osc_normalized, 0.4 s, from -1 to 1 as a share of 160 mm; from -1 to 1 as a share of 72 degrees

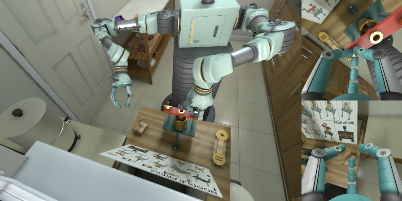R 485 -412 218, 76 9 -64, -36 -76 -53, 33, tips 0 -24 147, 21 12 146, -21 12 146. L 544 -86 237, 1 0 -100, -42 -91 0, 10, tips 0 13 145, 4 -3 140, -22 -3 147. Base. Camera 904 -208 774, -62 -11 -77, -7 99 -8

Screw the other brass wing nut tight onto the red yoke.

[0.002, -0.006, -0.003, 0.000, 0.000, 0.000, 0.54, 0.000, 0.000, 0.000, 0.000, 0.000, 0.000, 0.000, 0.000, 0.000, 0.008, -0.016, 0.004, 0.002, -0.006, -0.199, 1.00, 0.000, 0.000, 0.000, 0.014, 0.008, 0.007, 0.015, -0.014, -0.001, 0.003, -0.001, 0.000]
